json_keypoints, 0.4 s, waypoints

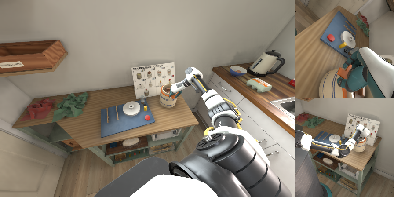R 432 -520 961, 16 -2 -99, 37 93 4, 17, tips 15 24 124, 15 68 125, 6 44 64, -10 41 57, -22 40 52. Base. Head -32 46. Camera 61 -49 1535, 59 -36 -72, -53 -85 0
{"arm": {"points": [412.5, -516.7, 1079.9, 424.9, -536.8, 960.7, 438.6, -502.3, 962.2], "thumb": [15.0, 24.0, 124.1], "index": [15.3, 68.4, 125.3], "middle": [6.4, 43.9, 64.4], "ring": [-10.2, 41.0, 57.5], "little": [-21.8, 40.2, 52.4]}, "base": [0.0, 0.0, 0.000], "head": [-0.557, 0.804]}

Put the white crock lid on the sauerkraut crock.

{"arm": {"points": [412.8, -517.2, 1091.3, 424.7, -538.8, 972.2, 439.6, -501.3, 973.7], "thumb": [15.1, 21.4, 124.2], "index": [15.3, 71.5, 125.2], "middle": [6.5, 43.3, 73.8], "ring": [-10.1, 40.4, 62.4], "little": [-21.3, 39.3, 56.3]}, "base": [0.0, -0.1, -0.001]}
